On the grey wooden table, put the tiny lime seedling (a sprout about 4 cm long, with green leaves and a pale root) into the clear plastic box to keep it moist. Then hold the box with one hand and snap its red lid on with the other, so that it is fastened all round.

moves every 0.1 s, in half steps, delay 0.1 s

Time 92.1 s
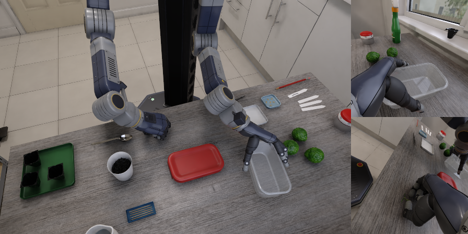C553 R482663359499600508599500516003t517533606i518559607m506543574r490540566l479539560e439595419 L565651322512574434401509492096t516509624i521392623m504395625r487398621l472399604e527623432

Rt500503500 Lt499499500i499504501m500499500
Rt500503500i500496500 Lt499499500
Ri500496500 Lt499500500i499504501
Rt500503500i500496500 Li499502501m500499500
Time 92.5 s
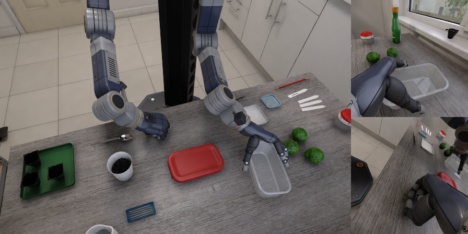C553 R482663359499600508599500516000t517537606i519555607m506543574r490540566l479539560e439595419 L565651322512574434401509492096t516512623i522393624m504395625r487398621l472399604e527623432

Lt499498501
Rt500503501 Li499501500m500499500
Rt501500500i500499500 Lt500498501
Rt501502498i501497498m500500498r500500497l500500498
R497502504m500500497l501500497 Lt500495501
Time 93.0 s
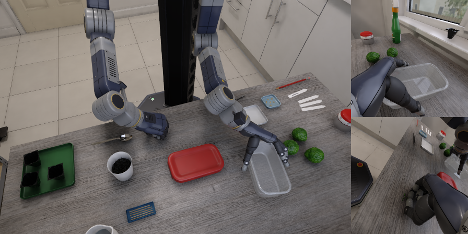C553 R482663359499600508599500516000t517539606i519553608m506543574r490540566l479539560e439595419 L565651322512574434401509492096t516515622i522392623m504394625r487398621l472399604e527623433

Rt501503498i501496498m500500497r500500497
Rt500503499m500500497r500500497l501501497
Ri500497499m500500497r500500497
Rm500500497r500500497l500500498 Lt499492504
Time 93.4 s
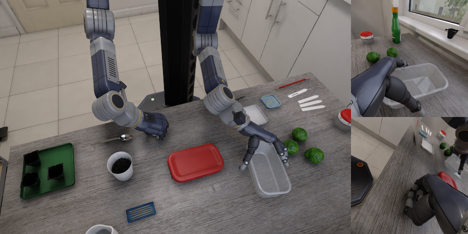C553 R482663359499600508599500516000t518538606i520552607m506544570r490540562l479540556e439596419 L565651322512574434401509492096t516519620i522391623m504393625r487398621l472399604e527623433

R498498502i500496499m500500497r500500497l500500498 Lt499490504
R498488502t500504498m500500497l500500498 L500500500t499486505i499504502m500501501
R500472502i501496498m500500497r500501497l500501498 L500496502t499486504m500502500
R502448502t501505498m500500497l500501498 L502496502i499505502
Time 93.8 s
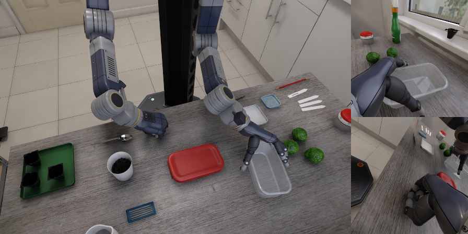C553 R482662359499600508599500516000t517538606i519551608m506544566r490540559l479540553e438596419 L565651322512574434401509492096t516514622i522391623m504394625r487398621l472399604e527623432

R500428502498500500500 Li499507503r500502501
R493420503490502498500 L499496504500500500500t500491503
R489426506478502497500m500501499r500501499l500501499 Lr501503501
R485444508470502497500 L498496502
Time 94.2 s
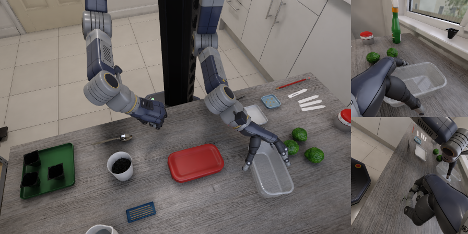C553 R481646359499600502599500516000t517538606i520552608m506544564r490541557l478541552e435599422 L565651322512574434401509492096t516512622i521390622m504396625r487397621l472399604e527623432

R483464507466504497500
R483474505464504494500m500501499r499501499
R485478506464504494500
R485480506466504497500
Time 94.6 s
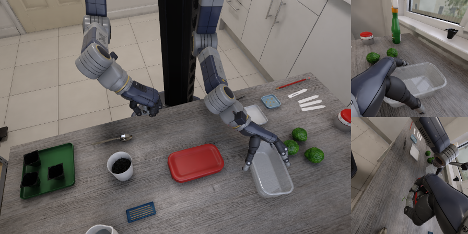C553 R478638359503597476599500513000t518538606i520552608m506545563r490542556l478542551e430608432 L565651322512574434401509492096t517512623i521390623m504396625r487397621l472399604e526623432

R485482506468504497500 Lt498492502i499508503
R487486504472504496500
R490488502480502497500
R491492503486500500500
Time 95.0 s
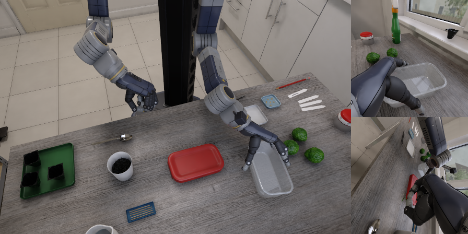C553 R475635359504589455600500510000t518538606i520552608m506545562r490542556l478542551e429615443 L565651322512574434401509492096t516513622i521390623m504396625r487398621l472399604e526623432

R496494501490500498500
hold
hold
hold
L497478506
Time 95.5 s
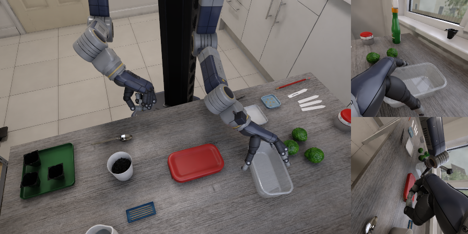C553 R474634358505587450600500510000t518538606i520552608m506545562r490542556l478542551e429616446 L565651322512574434401509492096t515514622i521390623m504396625r487398621l472399604e526623432

L493456509500502500500t500489504
R499498504 L479446519500514500500
L463450529500526500500i500503501
L454468537500536500500t499496501i500502501
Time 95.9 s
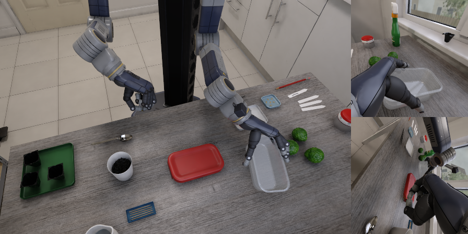C553 R474634358505587450600500510000t518538606i520552608m506545562r490542556l478542551e429616446 L562643324509574433400509496096t517508624i521396625m504396625r487397621l472399604e531623435

L449488541500544500500e633458555
L447498542500546500500t498493501i500504501m500504500l500502501e622448551
L445500544500546500500i500504501l500503502e598444546
L445500544500546500500t499493502i500504501m500505501l500503502e583444541
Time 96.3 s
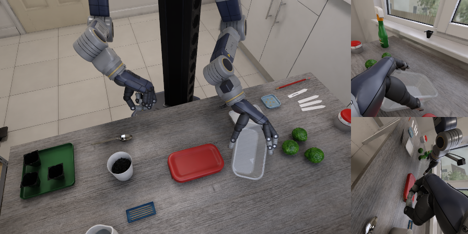C553 R474634359505587450600500510000t518538606i520552608m506545562r490542556l478542551e429616446 L551639332489574434404509526093t516506625i521399626m504396625r487398621l472400604e557615446

L445500544502546502500t499494501i500503500l500494497e572442533
L445500544502546502500m500503500l501500500e563442526
L443498542500546500500e556444519
L443498542500546500500m500503500l500501500e551446510
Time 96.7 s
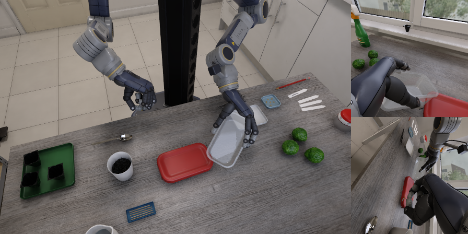C553 R474633359505587450600500510000t518538606i520552608m506545562r490542556l478542551e429616446 L538640341467574442419509557086t516503625i520404626m504399625r487398621l472397603e573602454

L443498542500544500500r500503501e548448501
L441500541500544500500l500501500
L441502539500546500500t498494501r500502500
L441506539500546500500r501501500
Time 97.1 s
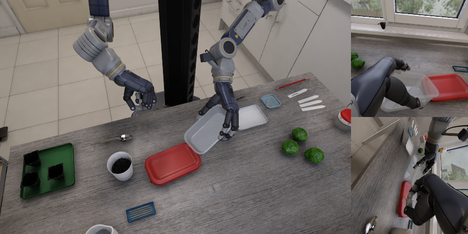C553 R474634359505587450600500510000t518538606i520552608m506545562r490542556l478542551e429616446 L524640350450574456442509581086t517503625i520404626m504400625r487399622l472399604e583592455

L439508539500544502500t497494501l501501500
L439508539500544502500r501501500e533472457
L444510536500542500500e533476446
L457524528500532500500
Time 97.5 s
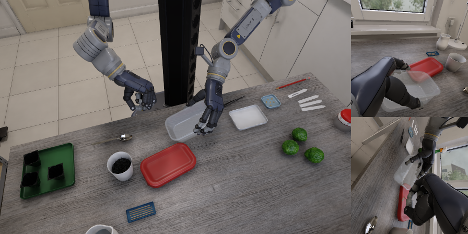C553 R474634359505587450600500510000t518538606i520552608m506545562r490542556l478542551e429616446 L511641359437574476473509596087t517504625i520404626m504400625r487400622l472400605e590585449

L473536518500520500500i500501500
L486538512500510498500t496493501
L497536506i497504501m500501500l503499499
L500526502l504498499
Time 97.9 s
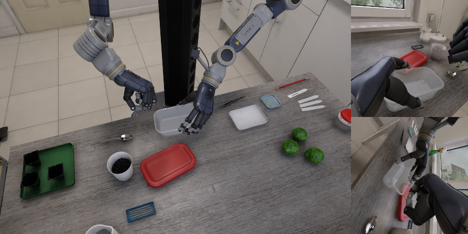C553 R474633359505587450600500510000t518538606i520552608m506545562r490542556l478542551e429616446 L504647364433573486490509599089t518503625i524398625m504401625r488400621l470402606e591586445

Li497509502
hold
Lt499492501i497509502l502497498
L500498502500500500500
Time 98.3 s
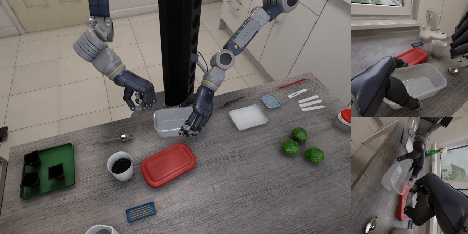C553 R474634359505587451600500510000t518538606i520552608m506545562r490542556l478542551e429616446 L504650364434574487490509599090t515505625i522397625m504402625r488400621l472400605e589588446

hold
Lt500494501l501498499
hold
L500498502500500500500
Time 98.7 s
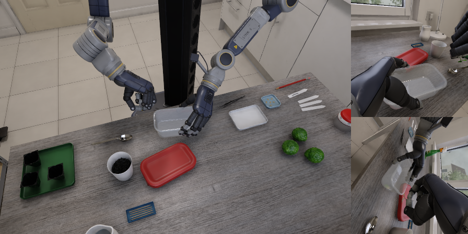C553 R474634358505587450600500510000t518538606i520552608m506545562r490542556l478542551e429616446 L504650364434573486490510599089t516503625i521397625m504402625r488400622l472400605e589588446

Ll501497499
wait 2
Lt501495501l500498499
Lt500497501i499504501l500499500
Lt499500500i500499500
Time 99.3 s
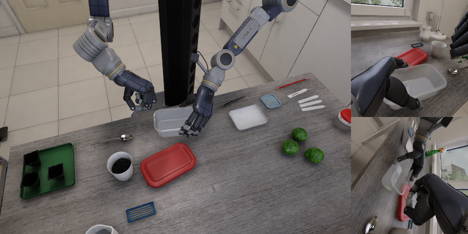C553 R474634359505587450600500510000t518538606i520552608m506545562r490542556l478542551e429616446 L504650364433573486490510599089t516503625i521397625m504402625r488400622l473397603e589588446

Lt500501500i500498500m500498500r500498500
Lt500502500i500498500m500496500r500496500l500498499
Lt500503500i500498500m500495500l500497498
Lt500507497i500495497m500491498r500492498l500493496
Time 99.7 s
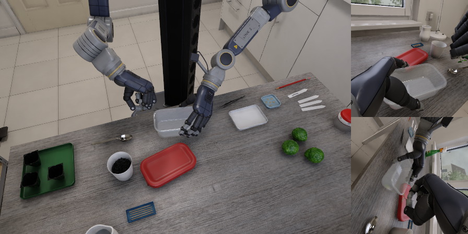C553 R474634359505587450600500510000t518538606i520552608m506545562r490542556l478542551e429616446 L504650364434573486491510599096t516508624i521393624m504399625r488397621l473396602e589588446

Lt499514493i499489493m500488495r500489496l500493495
Lt499515492i499487492r500488495l500494496
Lt499508495i500489493r500494497l499496497
Lt500501499i501496497
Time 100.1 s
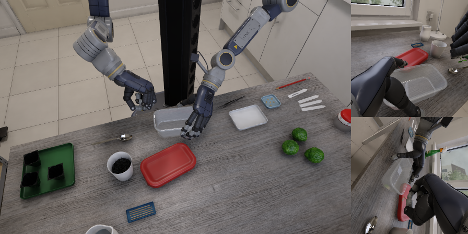C553 R474634359505587451600500510000t518538606i520552608m506545562r490542556l478542551e429616446 L504650364434574486490510599096t515522618i520385620m504387621r488385617l473390598e589588446

L502486502500500498500t502498501i501499499m500499500
L506466503502500498500t499499501i500500499
L513446494502496498500t502500500i500498498
L521430479500492498500t499500500
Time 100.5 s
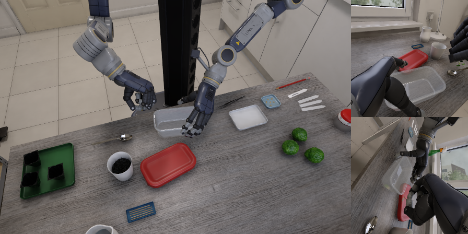C553 R474634359505587450600500510000t518538606i520552608m506545562r490542556l478542551e429616446 L505645363434574487490508599096t515520618i521387621m504386621r488385617l473390598e592585444

R510502502 L528440452501484496500
R530504503 L530468422501476492500e504506450
R554508502 L533488406501472492500e484542463
R574512506 L533494408501472492500e472558473
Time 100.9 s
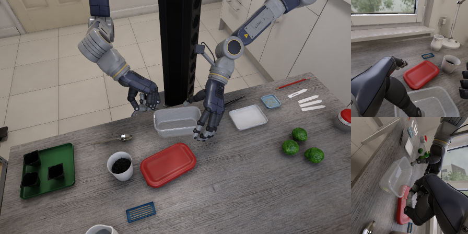C553 R479634359505587451600500509000t518538606i520552608m506545562r490542556l478542551e429616446 L512635350440577479477508597096t515520618i521387621m504386621r488385617l473390598e597579434

R584514507498498502500 L528496427499476492500e468558483
R582512507 L520498450499484494500e471550491
R568510505 L510498473500490498500e478534499
R546506503500498498500 L504498490
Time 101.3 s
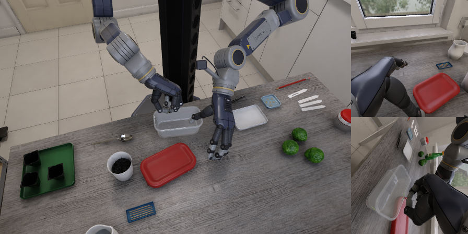C553 R496638359504587450599501510000t518538606i520552608m506545562r490542556l478542551e434616443 L518635335447580471463508592096t515520618i521387621m504385621r488385617l472390598e591590430

R526502504
hold
hold
R498502502
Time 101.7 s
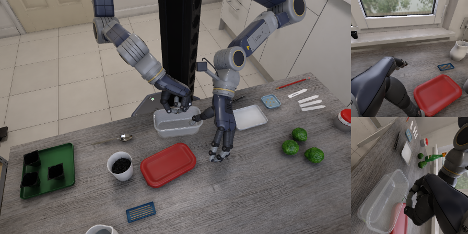C553 R501638359505587450599500511000t518538606i520552608m506545562r490542556l478542551e436615442 L518635334447580471462508592096t515520618i521387621m504385621r488385617l472390598e590591430

R500520502
R500538502
R500554502498498500500
R500562502498496500500
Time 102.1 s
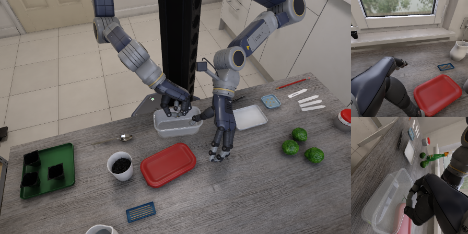C553 R501644359505587450599500511000t518538606i520552608m506545562r490542556l478542551e436615443 L518635334447580471462508592096t515520618i521387621m504385621r488385617l472390598e590591430

R500556502
R500544502
R500534502
R500526502
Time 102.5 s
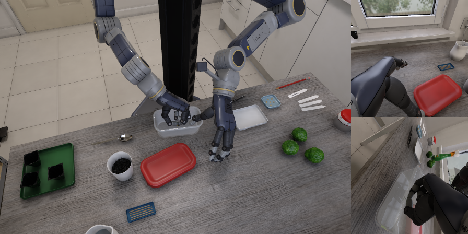C553 R502656359506586450599500513000t518538606i520552608m506545562r490542556l478542551e436616445 L518635334447580471462508592096t515520618i521387621m504385621r488385617l472390598e590591430

R500514502
R497504504
hold
hold
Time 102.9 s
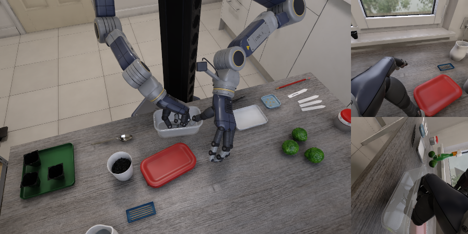C553 R501659359506586450599500513000t518538606i520552608m506545562r490542556l478542551e436616445 L518635334447580471462508592096t515520618i521387621m504385621r488385617l472389598e590591430

Rt500503498
Rt500501499i500499499
Rt500499500i500501500
Rt500498500i500502500
Rt500496500i500504500
Rt500494500i499507500m500500501r500500501l500500501
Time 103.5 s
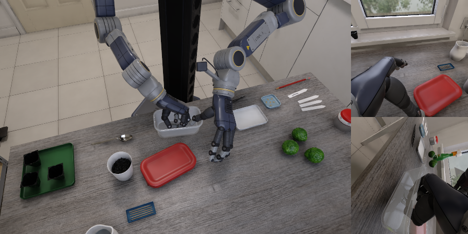C553 R501659359506586450599500513000t517538606i520552608m506545562r490542556l478542551e436616445 L518635334447580471462508592096t515520618i521387621m504385621r488385617l472389598e590591430

Rt500494501i499509500m500499505r500500503l501498503
Rt500497500i499507500m500498507r500499503l501497504
Ri499504500m500498507r500498507l500499504
Rm500500506l500500502
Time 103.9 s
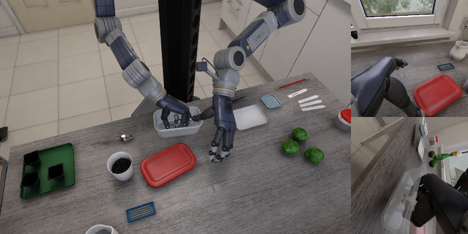C553 R501659359506586450599500513006t517531607i519561608m506544567r490542559l478540554e436616445 L518635334447580471462508592096t515520618i521387621m504385621r488385617l472389598e590591430

R500496502m500500505r500500504l500500502
R500478502m500500502r500500502l501500502
R500454502m500500502r500500502
R500428502l501500502
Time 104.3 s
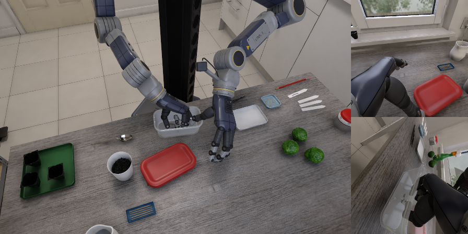C553 R501657359506586450599500513006t517532606i518563608m506543573r490541564l478540557e436616445 L518635334447580471462508592096t515520618i521387621m504385621r488385617l472389598e590591430

R498412502502502498500
R483414503511510492500
R467430503523518485500l500500501
R459458502529524480500
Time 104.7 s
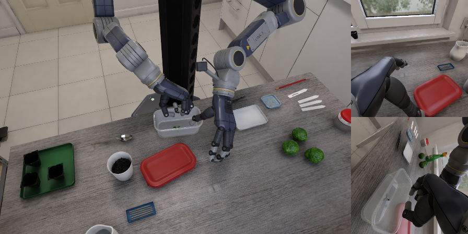C553 R500640359507588453600497510007t517532606i518563608m506543574r490540566l479540559e435615442 L518635334447580471462508592096t515520618i521387621m504385621r488385617l472389598e590591430

R455480501532526479500
R453492503534526477500
R453496505534526477500
R451496502534528479500
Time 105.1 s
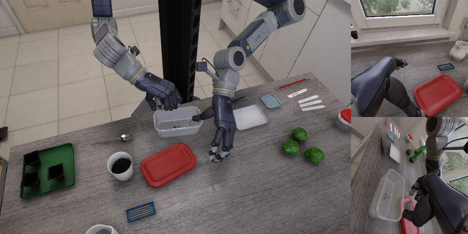C553 R491634360515595473598482488007t517532606i518563608m506543574r490540566l478540559e433615442 L518635334447580471462508592096t515520618i521387621m504385621r488385617l472389598e590591430

R451496502534528479500
R453498505532526479500
R453498505532526479500
R451498502534528479500
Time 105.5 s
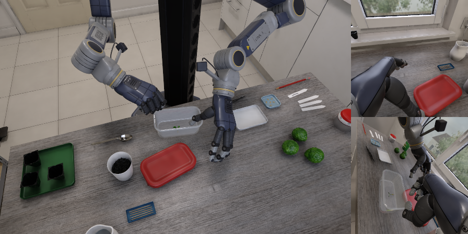C553 R481634361527596493589472463007t517532606i518563608m506543574r490540566l478540559e431615443 L518635334447580471462508592096t515520618i521387621m504385621r488385617l472389598e590591430

R451498502534528479500 L496498501
R453498505532526479500 L482498499498498500500
R451498504532526479500 L464500498498494498500
R451498504532528479500 L440502495500490498500
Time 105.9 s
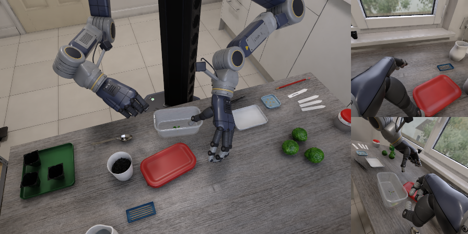C553 R471633362543590509573472438007t517532606i518563608m506543574r490540566l478540559e430616445 L516635334447580470461509592096t515520618i521387621m504385621r488385617l472389598e588593429

R452498507532526479500 L423504490500488498500e429572465
R457500505529524480500 L421506490498488498500e420568465
R465500505525520484500 L429504491498488498500e417560475
R477500505516512490500 L446502496500490500500
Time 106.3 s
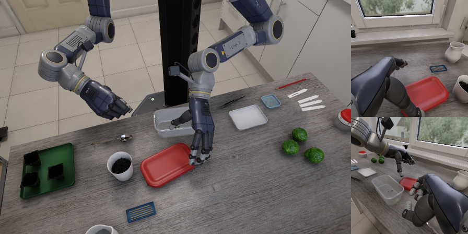C553 R461633363559578519555479419007t517532606i518563608m506543574r490540566l478540559e428616446 L501636331451580466454510588096t515520618i521387621m504386621r488385617l472389598e574608423

R487500504509506495500 L464502500500494500500
R493498503504504499500 L484500501
L496498501
hold
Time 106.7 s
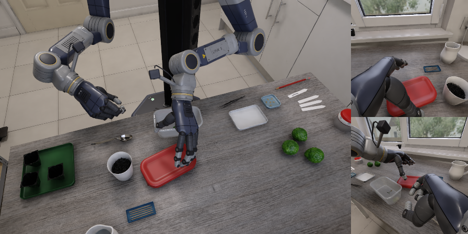C553 R458632363565573522548483414007t517532606i518563608m506543574r490540566l478540559e427616447 L493637330453581464450510586096t515520618i521387621m504386621r488385617l472389598e563614421

hold
L497516495t500502499i500497497m500498498r500498499l499496497
L494538487t500503498i500496496m500497498r500497498
L493554483t499503499e488506498
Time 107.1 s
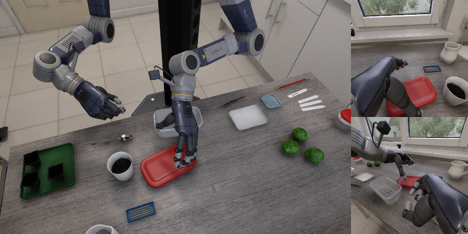C553 R458632363565573522548483414007t517532606i518563608m506543574r490540566l478540559e427616447 L493638329453581464450510586096t515521618i521387621m504385620r488385617l472389597e562615421

L494560485t500502499e488506498
L497554491i500499499e490506502
L500544498e493504505
L502534502e495504505
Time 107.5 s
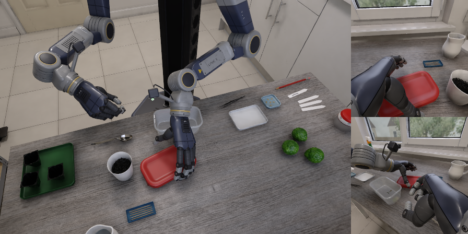C553 R458632363564573522548483414007t517532606i518563608m506543574r490540566l478540559e427617447 L491651326453581464450510586096t515523617i521383617m504383619r488382615l471386595e560616422

L499526504e493504503
L500514502
hold
hold
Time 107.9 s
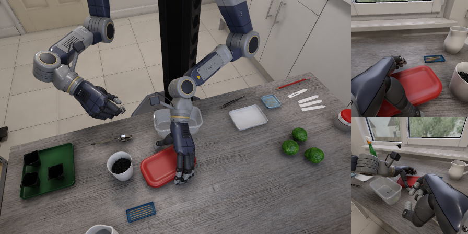C553 R458632363564573522548483414007t517532606i518563608m506543574r490540566l478540559e427617447 L492657326453581464450510586096t515523617i521383618m504383619r488382615l471386595e559617422

hold
Lt500492505i500509505m500508505r500508505l500508506
Lt500488507i500512507m500512507r500512507l501511508
Li500512507m500512506r500512506l501510507
Lt500490504i500512504m500512503r500512503l501510506
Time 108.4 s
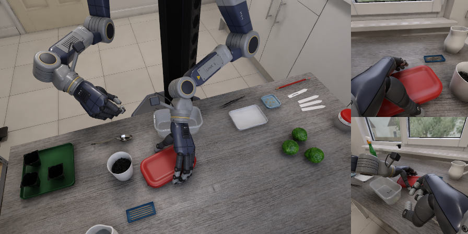C553 R458632363565573522548483414007t517532606i518563608m506543574r490540566l478540559e427617447 L492657326453581464450510586096t515515622i521392623m504391624r488391620l472394601e559617422

Lt500491502i500511502m500512501r500511501l500503502
L500500502t500501500i500506501m500511500r500512500l500499499
Lt499495502i500501501m500498500r500504500l499500500
Lt499484505i500505502m500498500r499500500l500501501
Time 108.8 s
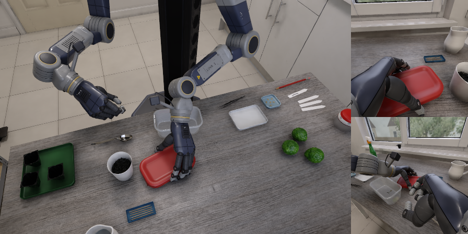C553 R458632363565573522548483414007t517532606i518563608m506543574r490540566l478540559e427617447 L492656326454581464450510586096t516515622i521401625m504402626r488403622l473397603e559617422

Lt499473505i500509502m500499500r500501500l499502501
Lt498473505i500512502m500505500l500501501
Lt497475504i499516501m500508500l500499499
Lt496478503m500509500r501506501
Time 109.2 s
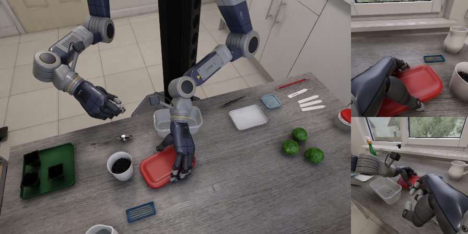C553 R458632363565573522548483414007t517532606i518563608m506543574r490540566l478540559e427617447 L492656326453581464450510586094t518508624i521399626m504399626r487401621l472397603e559617422

Ll500503502
Li499515502l500504502
Lt495477503i499514502m501507500r501504501
Ll500501501
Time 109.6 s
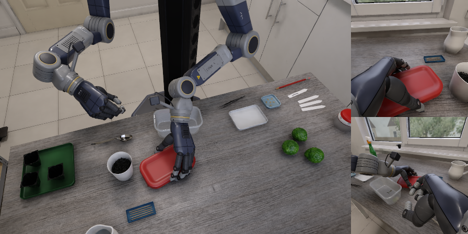C553 R458632363565573522548483414007t517532606i518563608m506543574r490540566l478540559e427617447 L492656326453581463450510586094t517509624i521401625m503400625r487402622l473398604e559617422

Ll500497498
Rt500496504i499506503m500501503r500500501
Rt500480514i498524509m499508519r500500509l500500502 Lt495478503r501504500l500503502
Rt499455514i499547507m497538539r498518537l500502523
Rt497444501i503555497m496569534r494558547l496530544
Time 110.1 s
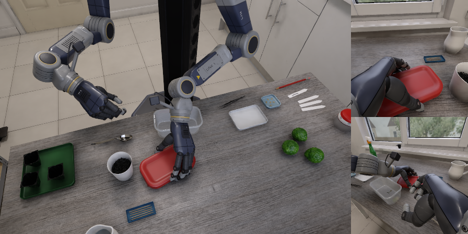C553 R458632363565573522548483414027t518520616i516578615m507547586r490540572l478539561e427617447 L492656326453581463450510586093t517508624i521401625m504400625r487401622l473398603e559617422

Rt495453488i505539492m497571516r496583529l490571532
Rt498474486i505522491m502552496r500572502l490581502
Rt501490492l494556481 Lt494478503r501505501l500501501
Rt502496496m502510495r502514493l500519486
